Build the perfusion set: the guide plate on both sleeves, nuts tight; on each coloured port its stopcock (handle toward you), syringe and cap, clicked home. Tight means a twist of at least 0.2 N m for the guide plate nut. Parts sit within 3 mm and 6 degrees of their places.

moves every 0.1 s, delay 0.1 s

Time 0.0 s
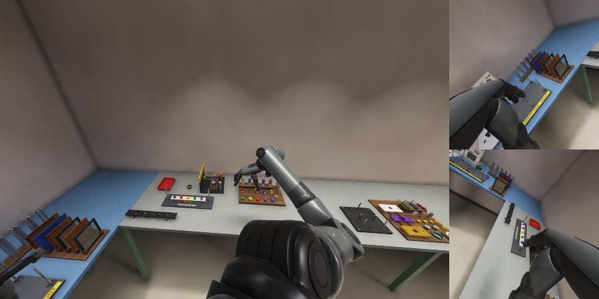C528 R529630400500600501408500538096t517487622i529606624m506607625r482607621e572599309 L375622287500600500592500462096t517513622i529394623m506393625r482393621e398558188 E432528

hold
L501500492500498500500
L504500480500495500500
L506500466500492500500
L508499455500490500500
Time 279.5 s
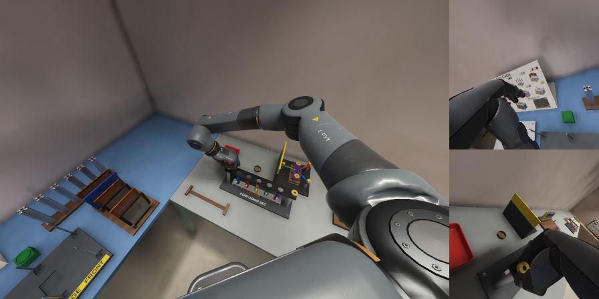C548 R504642355504600499598496480016t517530623i525562625m506562625r487540563e547560327 L334590257500600500600500506096t517513622i529394623m506393625r482393621e401503189 E483548

R499499499501557500500r500500497
R499500499500557500500r500500497
R500499499500557500500
R500499499501557500500t502528489m500485493r500501498
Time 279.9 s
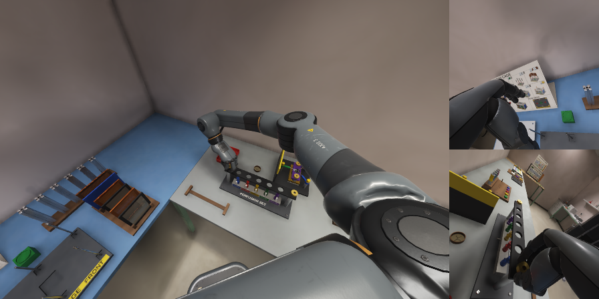C548 R504642355503600497558496418016t518529623i525562625m506562625r487540560e548567325 L334590257500600500600500506096t517513622i529394623m506393625r482393621e401503189 E483548

R500499499501557500500
R501499499501557500500
R501499500501557500500t502525491i499484494m500487494r500501498
R501499500500557499500t501519493i499487495m500490495
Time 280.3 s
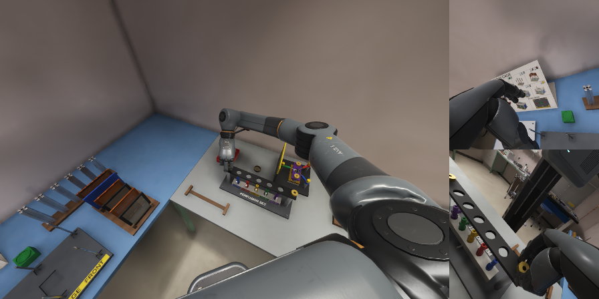C548 R505642355499600496476496403016t517529623i525562625m506562625r487541558e564573322 L334590257500600500600500506096t517513622i529394623m506393625r482393621e401503189 E483548

R501499500500558499500t502522492i499485495m500488495r500501499
R501499501500558500500t502526490i499484494m500486494
R501499501501556500500t503529489i499483493m500485493r500501500
R502499501501551499500 L500500501
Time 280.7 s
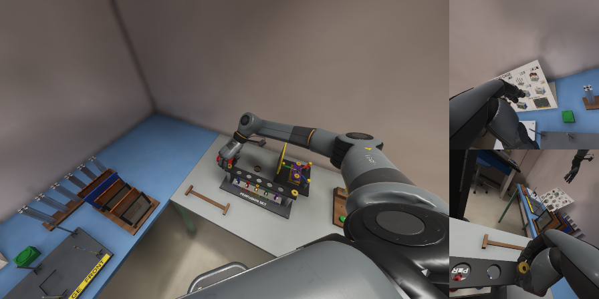C548 R505641355497600498407496464016t516529623i525561625m506563625r486542557e591572310 L334590257500600500600500506096t517513622i529394623m506393625r482393621e401503189 E483548

R502499502501532500500 L500500501
R502499502501512501500
hold
hold
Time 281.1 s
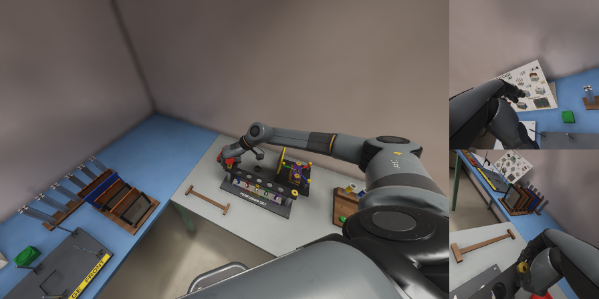C548 R505641355495600500400495503016t516529623i525561625m506563625r486543556e597570307 L334590257500600500600500506096t517513622i529394623m506393625r482393621e401503189 E483548

R502499502501499499500t503522493i499487495m500488495
R502499502501496499500t501507498i500495498m500496498
R502497502501488499500t500499500i500501500m500501500
R502496502501477500500t500499500m500501500
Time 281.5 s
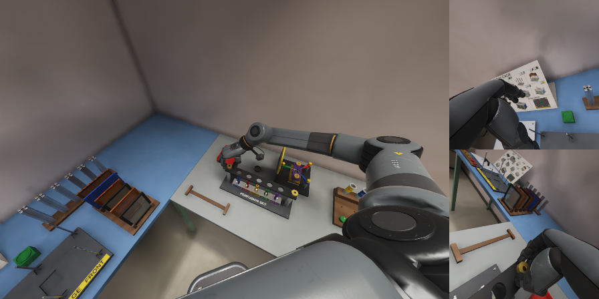C548 R505641356495600500400495499018t516529623i525563625m506564625r486543556e596570307 L334590257500600500600500506096t517513622i529394623m506393625r482393621e401503189 E483548

R501497502500461500500t499498500i500501500m500501500 L500500499
R501499502500447500500t499497500m500502500 L500500499
R501500501500442501500t500494500i500504499m500505499r500499502
R500499501500442501500i501507499m500507499r500499505
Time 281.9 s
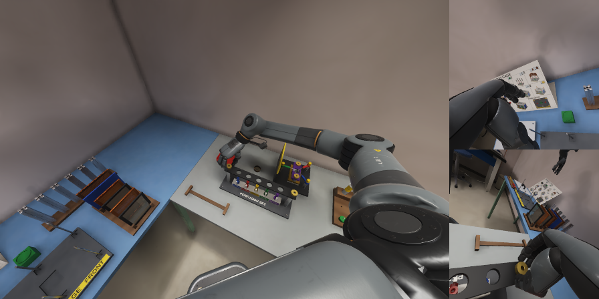C548 R505640356496600498414496450023t516527623i525566625m506566626r486543556e586573314 L334590257500600500600500506096t517513622i529394623m506393625r482393621e401503189 E483548

R500499500500441500500m500505499r500497506
R500499500500441499500i500503500m500502500r500498506
R499500501500442499500r500499505
R498500501501442500500i500499500
